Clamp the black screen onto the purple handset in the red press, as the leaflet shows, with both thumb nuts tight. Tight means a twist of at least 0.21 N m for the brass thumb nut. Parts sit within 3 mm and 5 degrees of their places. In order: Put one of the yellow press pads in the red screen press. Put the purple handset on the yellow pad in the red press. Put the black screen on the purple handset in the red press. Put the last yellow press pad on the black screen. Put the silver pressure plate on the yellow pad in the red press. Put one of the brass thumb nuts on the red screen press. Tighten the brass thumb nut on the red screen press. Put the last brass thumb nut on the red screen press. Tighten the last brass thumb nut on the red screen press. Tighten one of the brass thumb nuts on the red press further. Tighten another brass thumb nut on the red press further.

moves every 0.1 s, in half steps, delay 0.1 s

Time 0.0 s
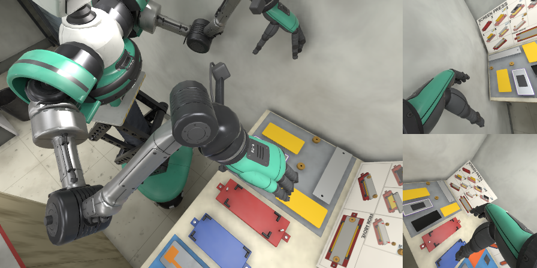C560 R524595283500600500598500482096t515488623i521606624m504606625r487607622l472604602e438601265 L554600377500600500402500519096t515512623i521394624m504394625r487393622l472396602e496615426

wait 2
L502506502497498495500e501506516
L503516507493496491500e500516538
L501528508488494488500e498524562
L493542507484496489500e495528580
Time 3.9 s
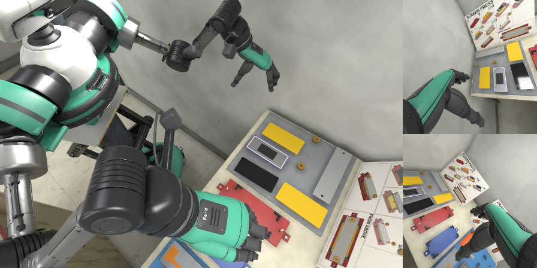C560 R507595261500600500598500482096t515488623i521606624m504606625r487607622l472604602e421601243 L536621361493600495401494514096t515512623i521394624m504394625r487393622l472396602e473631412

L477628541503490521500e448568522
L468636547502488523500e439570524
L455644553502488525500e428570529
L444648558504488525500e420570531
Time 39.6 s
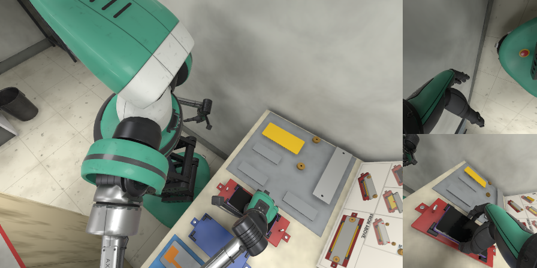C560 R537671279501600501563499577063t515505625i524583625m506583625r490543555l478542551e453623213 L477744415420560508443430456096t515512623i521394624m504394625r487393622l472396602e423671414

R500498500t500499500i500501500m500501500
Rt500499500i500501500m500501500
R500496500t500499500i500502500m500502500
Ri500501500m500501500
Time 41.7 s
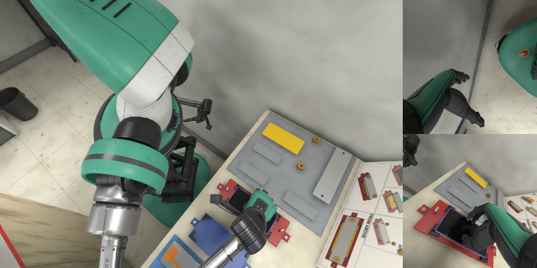C560 R536670280501600501563498577036t515525623i523575625m506575624r490540561l479539555e453622213 L477744415420560508443430456096t515512623i521394624m504394625r487393622l472396602e423671414

R510502491m500503501r500501500l500500501
R509502493i500501501r500500503l500500502
R507502495t499495501i500501501r500500502
Rt499496500m500501500r500500502l500500502
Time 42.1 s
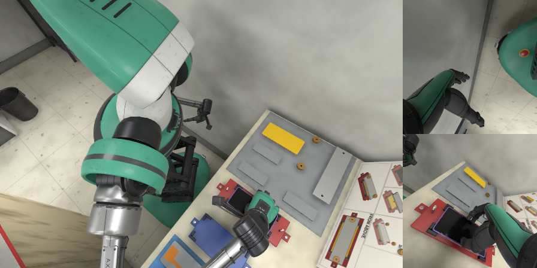C560 R538670279501600501563499577048t515516624i523579625m506578625r490540562l479540556e454624213 L477744415420560508443430456096t515512623i521394624m504394625r487393622l472396602e423671414

Rt499496501r500500502
R500502498m500501500l500500502
Rr500500502
Rr500500502
Rl500499501
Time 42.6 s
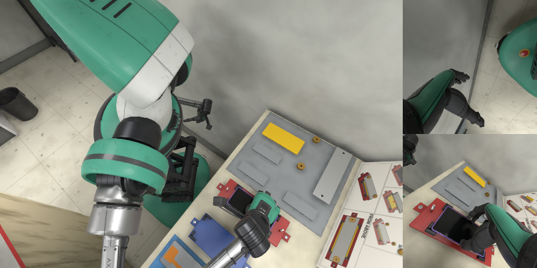C560 R538670279501600501563499577052t515513625i523579626m506580625r490540566l479539559e454624213 L477744415420560508443430456096t515512623i521394624m504394625r487393622l472396602e423671414

Rt500500499
Rt500493499i500506499m500506500
Rt500486499i500512500m500512500
R500498500t500482499i500515500m500515500
R500496500t500490500m500511500
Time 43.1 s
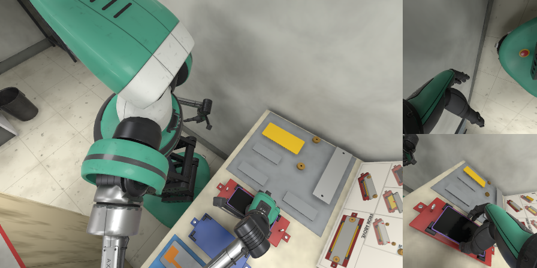C560 R538670278501600501563499577075t515500624i523591626m506591625r490540566l479539560e453624213 L477744415420560508443430456096t515512623i521394624m504394625r487393622l472396602e423671414

R502488500t500498500m500505500
R502478500
R506466511
R517458531
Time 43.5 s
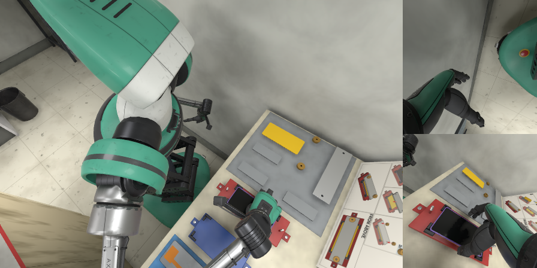C560 R539666279501600501563499577082t515498624i523595626m506595625r490540566l479539560e455624213 L477744415420560508443430456096t515512623i521394624m504394625r487393622l472396602e423671414

R533464556
R547480581
R557492597
R558498603
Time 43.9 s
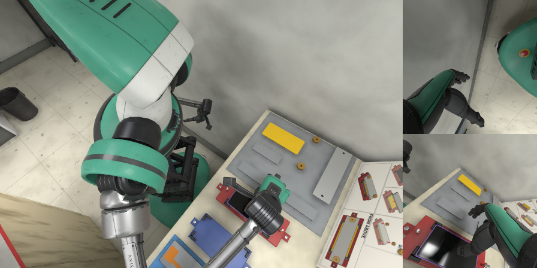C560 R547661294500600501563499577082t515498624i523595626m506595625r490540566l479539560e474641222 L477744415420560508443430456096t515512623i521394624m504394625r487393622l472396602e423671414

R558498603
R556500601e596520571
R558500601
R559500599
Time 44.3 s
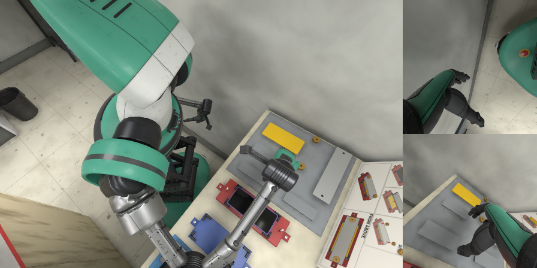C560 R559661315500600501563500578082t515498624i523595626m506595625r490540566l479539560e495647237 L477744415420560508443430456096t515512623i521394624m504394625r487393622l472396602e423671414

R558502601
R558506601
R555512596
R550518587
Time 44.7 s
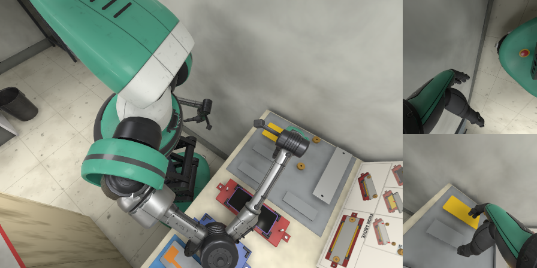C560 R571662336500600500563500578082t515498624i523595626m506595625r490540566l479539560e509646255 L477744415420560508443430456096t515512623i521394624m504394625r487393622l472396602e423671414

R543522570
R532520550
R519516530
hold
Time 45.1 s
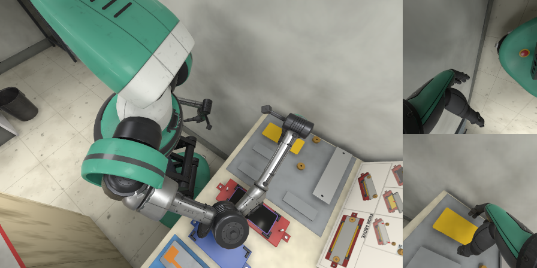C560 R577665347500600501563500578082t515498624i523595626m506595625r490540566l479539560e514646265 L477744415420560508443430456096t515512623i521394624m504394625r487393622l472396602e423671414

hold
hold
hold
R500516502500498500500
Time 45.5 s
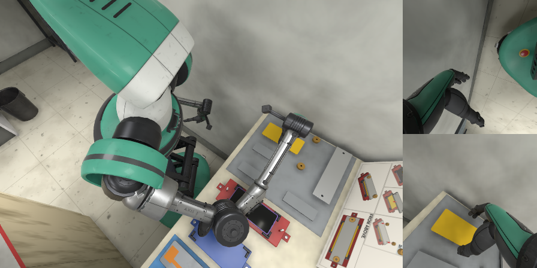C560 R578666347501600501563499578082t515498624i523595626m506595625r490540566l479539560e514646265 L477744415420560508443430456096t515512623i521394624m504394625r487393622l472396602e423671413

R499532506
R499542506
R497538504
R498530502
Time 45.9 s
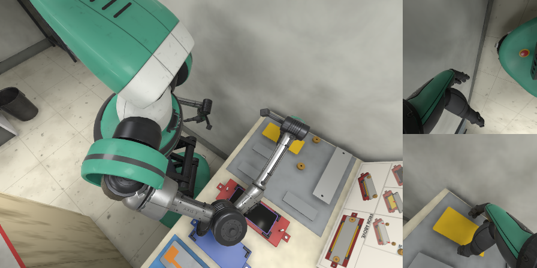C560 R578673349500600501562499578082t515498624i523595626m506595625r490540566l479539560e512649266 L477744415420560508443430456096t515512623i521394624m504394625r487393622l472396602e423671413

R498522500
hold
hold
hold
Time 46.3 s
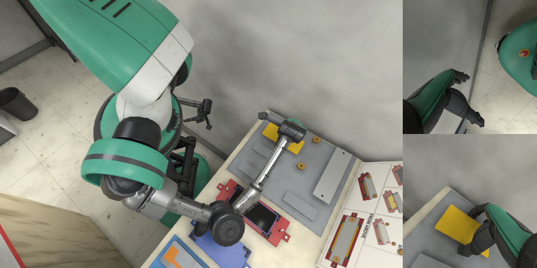C560 R577675349501600501562498578082t515498624i523595626m506595625r490540566l479539560e511650265 L477744415420560508443430456096t515512623i521394624m504394625r487393622l472396602e423671413

R500500498t500504501i500498500m500497501
R500498498t500507501i500496500m500494501
Rt500506500
R500498500i500496500m500495500
Rt500497500i500496500m500495500
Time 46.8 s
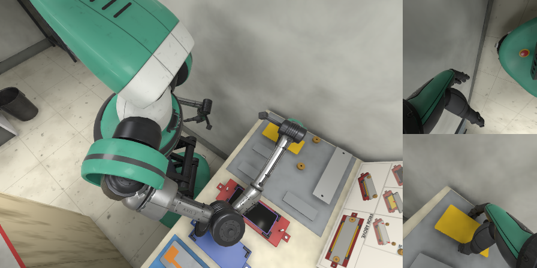C560 R578675349501600501562499578073t515504625i523592626m506592626r490540566l479539560e512650265 L477744415420560508443430456096t515512623i521394624m504394625r487393622l472396602e423671413

Rt500496500i500496500m500495500
Ri500496500m500495500
R500500500i500496500m500495500
Ri500496500m500495500
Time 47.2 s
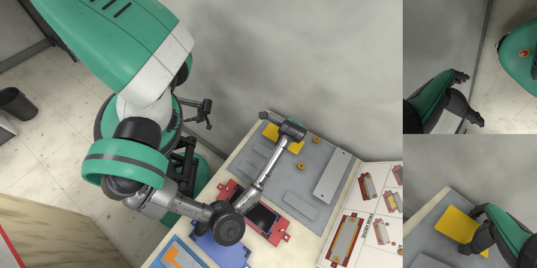C560 R578675349501600501562499578071t515501625i523587626m506587626r490540566l479539560e512650266 L477744415420560508443430456096t515512623i521394624m504394625r487393622l472396602e423671413

Ri500496500m500495500
Ri500501500m500499500
Rt500507501i500499500m500498500r500500499
Rt501513501i500497500m500496499r500500497l501501498
Rt501517501i500493500m500493499
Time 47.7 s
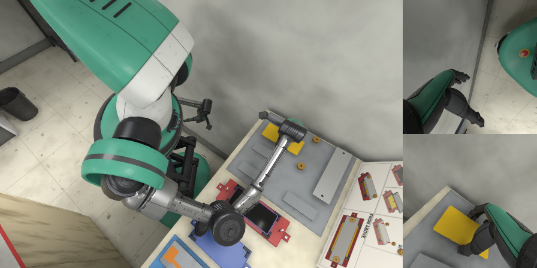C560 R578675349501600501562499578069t515501625i523585626m506585626r490540566l479539559e512650265 L477744415420560508443430456096t515512623i521394624m504394625r487393622l472396602e423671413

Rt501515500r500500497l501500497
Rt500514500m500492499r500500497l500500497
hold
R500494500r499500497l500500498
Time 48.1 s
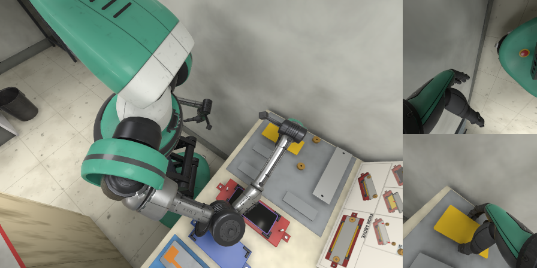C560 R578675348501600501562499578068t515502625i524585626m507585626r491540562l479539556e512650265 L477744415420560508443430456096t515512623i521394624m504394625r487393622l472396602e423671413

R500486500r499500497l500501498
R500470500
R498454498r500501497l500501498
R488440478
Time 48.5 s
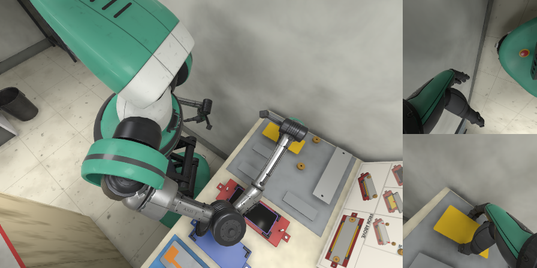C560 R578671348501600501562499578067t515502625i524585626m507585626r490540559l478540553e513648266 L477744415420560508443430456096t515512623i521394624m504394625r487393622l472396602e423671413

R473438455
R458460426t501514500r500501499l500501499e473494431
R446486410e455504415
R442500399
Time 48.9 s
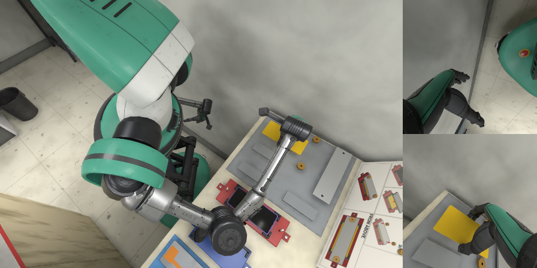C560 R571661338501600501563498578067t515502625i524585626m507585626r490541557l478541552e508647253 L477744415420560508443430456096t515512623i521394624m504394625r487393622l472396602e423671413

R442502399r500502499l500500499
R442500399
R442502399
R440502399
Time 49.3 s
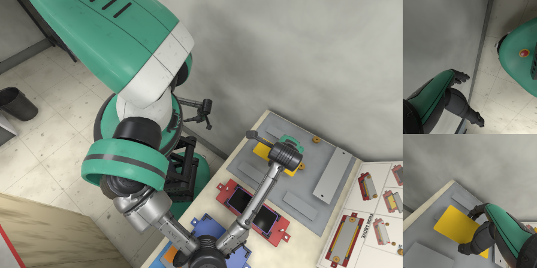C560 R560661317502600501563498578067t515502625i524585626m507585626r490543556l478542551e493647236 L477744415420560508443430456096t515512623i521394624m504394625r487393622l472396602e423671413

R440502399
R442500399
R441500401
R445502406
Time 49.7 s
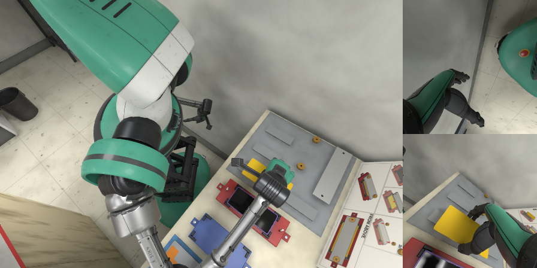C560 R548661297502600501563498578067t515502625i524585626m507585626r490543556l478542551e473641221 L477744415420560508443430456096t515512623i521394624m504394625r487393622l472396602e423671413

R449502415
R462500435
R475500455
R488500478
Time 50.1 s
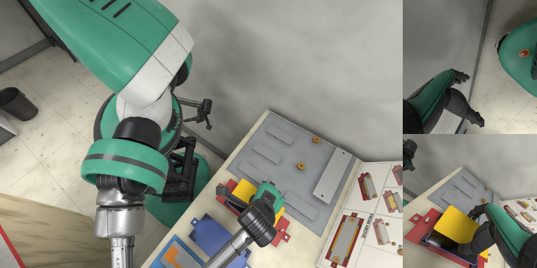C560 R539662281501600501563498578067t515502625i524585626m507585626r490543556l478542551e456626214 L477744415420560508443430456096t515512623i521394624m504394625r487393622l472396602e423671413

hold
hold
hold
R500516500
